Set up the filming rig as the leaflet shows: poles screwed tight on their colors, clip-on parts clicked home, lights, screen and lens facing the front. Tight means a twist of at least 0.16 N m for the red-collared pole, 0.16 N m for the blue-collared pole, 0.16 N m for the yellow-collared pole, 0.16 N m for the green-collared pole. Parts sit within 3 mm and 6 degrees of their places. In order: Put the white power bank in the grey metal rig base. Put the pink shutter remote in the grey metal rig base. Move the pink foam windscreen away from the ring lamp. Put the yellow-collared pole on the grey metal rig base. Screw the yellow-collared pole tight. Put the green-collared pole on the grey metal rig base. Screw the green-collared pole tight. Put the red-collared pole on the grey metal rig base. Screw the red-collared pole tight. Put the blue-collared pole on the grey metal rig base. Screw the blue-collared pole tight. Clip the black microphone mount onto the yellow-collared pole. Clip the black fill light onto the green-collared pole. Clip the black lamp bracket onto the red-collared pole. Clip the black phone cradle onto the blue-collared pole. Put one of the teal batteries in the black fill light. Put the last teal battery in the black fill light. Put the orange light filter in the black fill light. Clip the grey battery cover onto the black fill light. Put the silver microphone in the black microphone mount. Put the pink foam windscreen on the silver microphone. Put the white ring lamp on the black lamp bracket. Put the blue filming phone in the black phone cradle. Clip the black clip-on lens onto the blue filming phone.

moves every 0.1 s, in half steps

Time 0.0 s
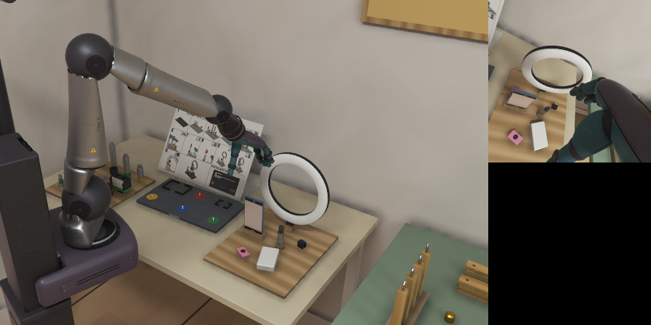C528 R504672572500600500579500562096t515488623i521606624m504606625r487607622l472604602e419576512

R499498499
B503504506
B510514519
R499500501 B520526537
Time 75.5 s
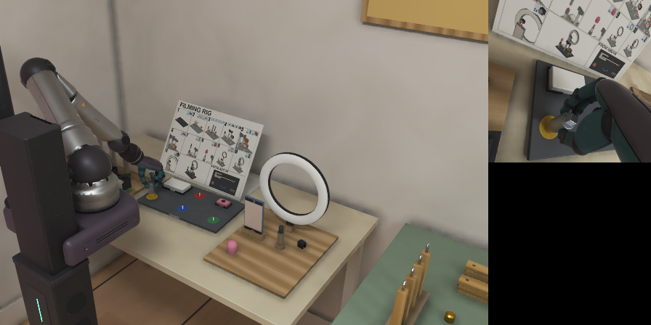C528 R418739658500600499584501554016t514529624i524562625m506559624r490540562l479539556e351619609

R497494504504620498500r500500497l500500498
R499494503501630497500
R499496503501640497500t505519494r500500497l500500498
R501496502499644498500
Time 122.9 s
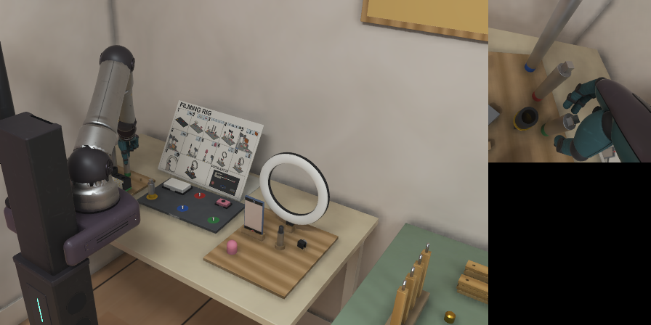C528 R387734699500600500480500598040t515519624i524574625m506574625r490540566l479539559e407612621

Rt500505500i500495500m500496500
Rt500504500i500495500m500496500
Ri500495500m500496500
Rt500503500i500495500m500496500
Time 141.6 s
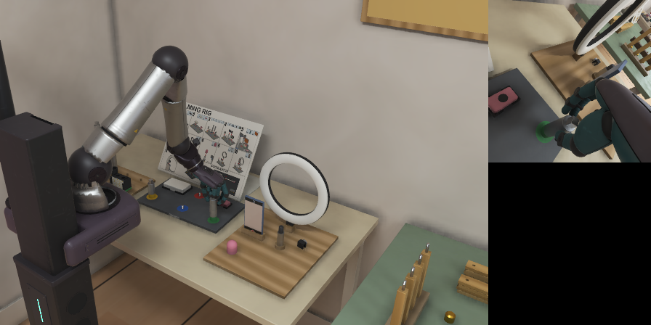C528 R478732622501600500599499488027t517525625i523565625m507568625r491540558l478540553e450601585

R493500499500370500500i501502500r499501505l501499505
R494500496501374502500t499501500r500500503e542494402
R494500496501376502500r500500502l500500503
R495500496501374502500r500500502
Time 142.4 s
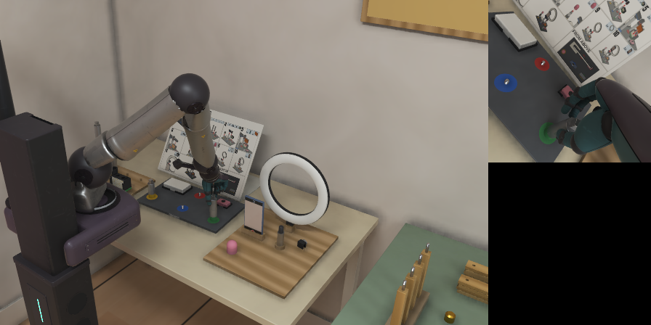C528 R475733623499600499512501599021t516528625i524564625m507564625r490540566l479539560e469610543

R510496493504424498500t499499499i500496500m499495500
Ri500496500m500499500
Rt498503499i499500500
Rt500511498i499499499m500496498r500500499l500500499
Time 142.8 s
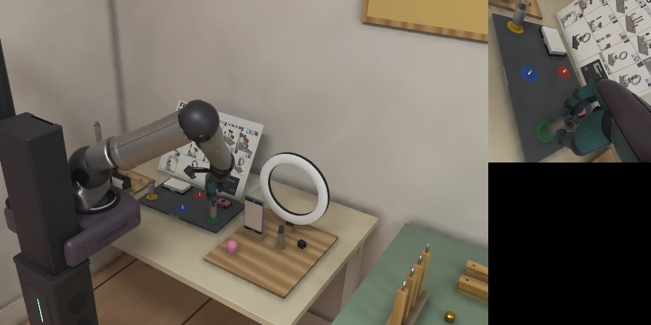C528 R476732622500600500479500598020t516527624i524561625m507564626r490540566l479539560e473620533

Rt501518495i499495498m499492496r500500497l500500497
Rt502522493i499491497m499489495l501500497
Rr500500497
R501496502500506500500r500500497l501501498
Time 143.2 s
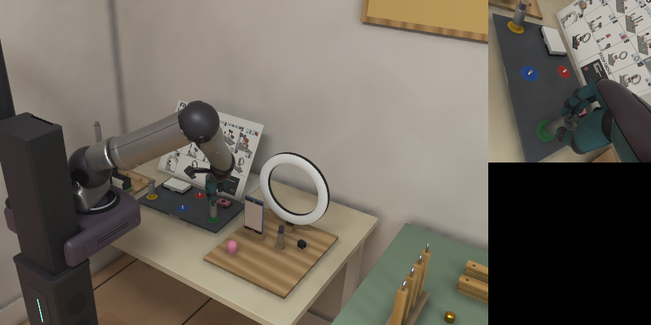C528 R477732622500600500479500598017t517530624i524561625m506563625r490540563l479539557e474621532

R499498503500540500500l500500498
R497498504500584500500r500500497l500500498
R497498504500618500500l500500498
R499498503500632500500r500501497l500501498e422396668
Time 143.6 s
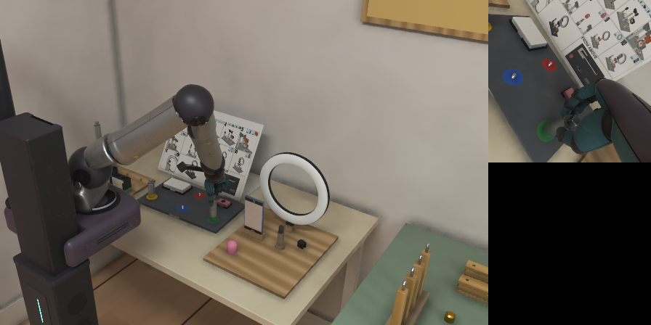C528 R476733622499600500517501599016t517530624i524560624m506563625r490540559l479540554e468610543

R500496500501634497500
R502496499500632496500i499494498l500501498e413444671
R503496496498628496500r499501498
R503496496498624496500e426484631
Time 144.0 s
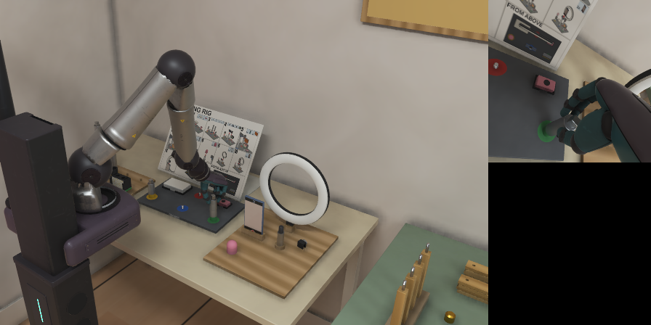C528 R477733623499600501581500558016t516530624i524559624m506563625r490541557l479541552e455599571

R503496496496622497500
R501496497496622497500t503521493r500502499l500501499e461512585
R500496496497626499500
R500496496497630499500
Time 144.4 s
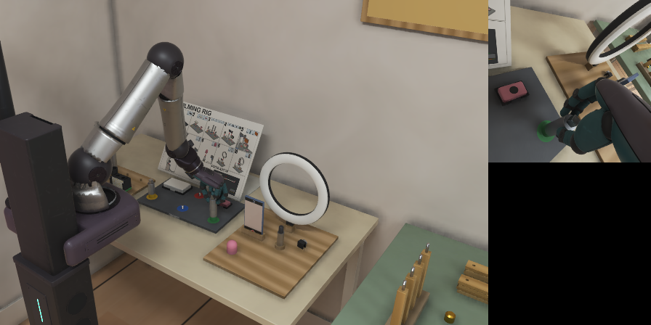C528 R477732622500600501599500490016t517530624i524560625m506563625r490543556l478542551e448600587

R497496495498622501500
R495496496498582501500
R495496496498542501500t501513496i499496498m500493497
Rt500503499i500498499m500498499
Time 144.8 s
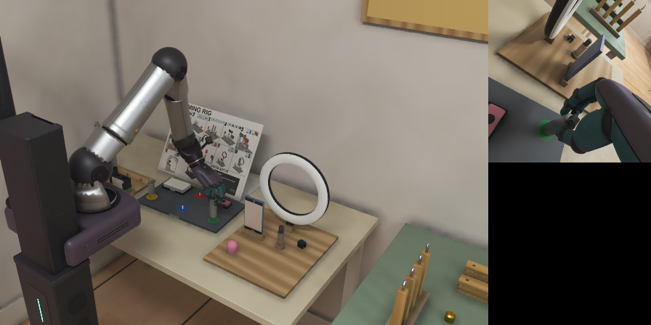C528 R477732622500600500580500440016t518531624i524561625m506563625r490543555l478542551e449605592

Rt499498500i500501500m500501500
Rt499496500i500502500m500503500
Rt499496500i499503500m500503500
hold
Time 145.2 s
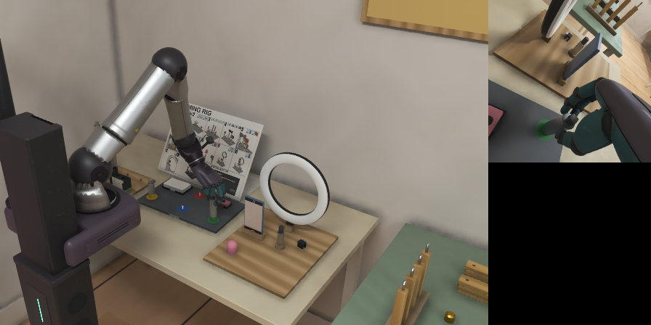C528 R477732622500600500579500438023t518527624i524564625m506566626r490543555l478542551e449605592

hold
hold
R500500500500486500500
R502500499502446499500
R502500499502404499500
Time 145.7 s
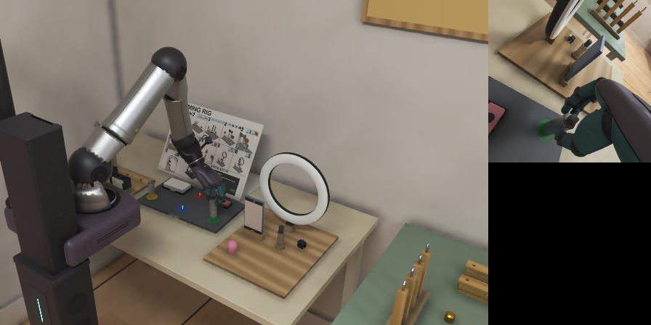C528 R477732622500600500584500446025t518526624i524565625m506567626r490543555l478542551e448604592

R499500498500380500500t499500500i500501500m500501500r500498502l500499502e489464461
R496500497500376500500t498500500i500502500r500499504l500499503
R495500498500378500500r500499503l500499503e531482425
R494500496501378502500r500499506l501497503e552494404
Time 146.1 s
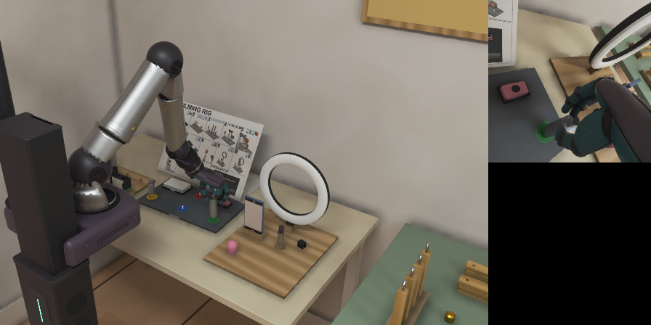C528 R477732622501600500599499514027t516525624i524567625m506568626r490542559l478541553e448599584

R494500496501378502500l501498503
R495498498501376502500r500499505l501499503e569516368
R495500498501374502500i500501500r500500502
R496498497503370501500r500500502l500500502
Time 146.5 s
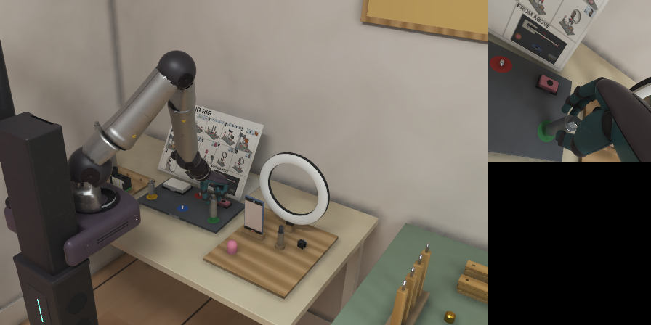C528 R476733623500600499571501571027t516526624i524567625m506568626r490541564l479539557e459601563

R499498494503366501500t499510500i500491500m500494499r500500502l500500503
R504498494504364498500
R509496491504388498500t499500500i500496500m500495500e563616364
R512496494504432498500i500498500m500496500
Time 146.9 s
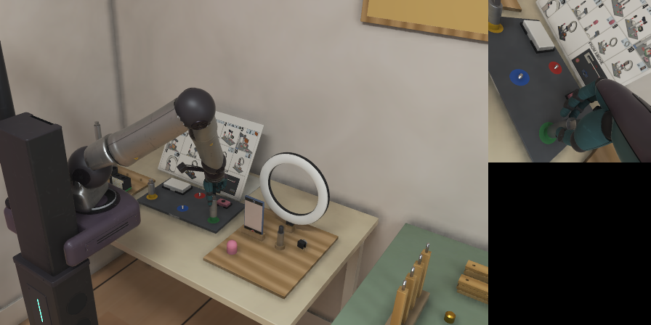C528 R475733622500600499492501600017t518530625i524560625m506563625r490541566l479539560e472617536

R508498498502494499500t497507498m500498499
R499500503501558502500t500517496i499495499m500495498r500500497l500501498
R496500502500604500500t502524493i498491497m500493496l501500497
R499498503500628500500r500500497l501501497
